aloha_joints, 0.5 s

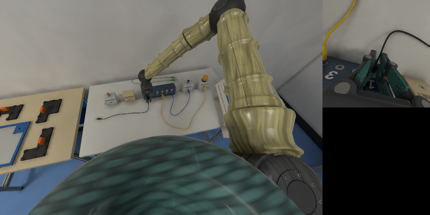R joints 106 19 40 102 -80 -44 73, 695 -53 51, -1 0 -100, 3 100 0, 12. Torso joints 823. Base. Head -14 57. Camera 119 -17 799, 53 -13 -84, -24 -97 0
[1.850, 0.326, 0.702, 1.780, -1.395, -0.771, 1.281, 0.11, 0.823, 0.000, 0.000, 0.000, -0.240, 0.993]

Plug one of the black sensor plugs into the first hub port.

[1.852, 0.326, 0.702, 1.784, -1.396, -0.771, 1.284, 0.00, 0.824, 0.000, 0.000, 0.000, -0.240, 0.992]
